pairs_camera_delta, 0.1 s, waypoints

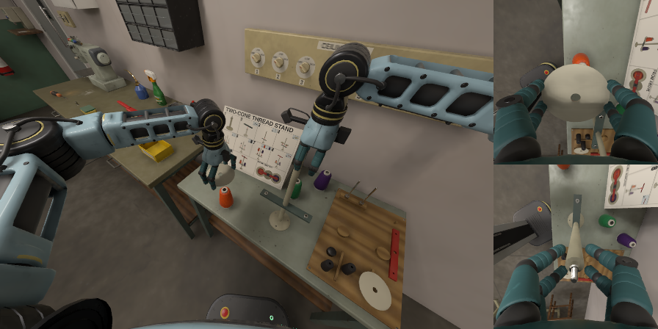R 158 -3 429, 0 68 73, 52 -62 58, 27, tips 18 -22 131, 19 21 131, -19 21 131, -19 -21 131. L -92 31 568, 0 68 73, 57 -60 56, 86, tips 19 51 132, 19 -51 132, -19 -52 132, -19 51 132. Base. Camera 675, 0 -68 -74

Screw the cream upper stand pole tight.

R: position x=+2 y=-11 z=+10 rotation rx=+0.0 ry=-31.9 rz=-34.2 grip=-1 index index_x=+0 index_y=+0 index_z=+0 middle middle_x=+0 middle_y=-1 middle_z=+0 ring ring_x=+0 ring_y=+1 ring_z=+0 | L: position x=+0 y=+0 z=+0 rotation rx=-0.1 ry=-0.2 rz=-0.1 grip=-14 thumb thumb_x=-1 thumb_y=-14 thumb_z=+1 index index_x=+2 index_y=+21 index_z=+0 middle middle_x=+2 middle_y=+26 middle_z=+0 ring ring_x=+2 ring_y=-22 ring_z=+0 | base forward=+0 left=+0 turn_left=+0.0
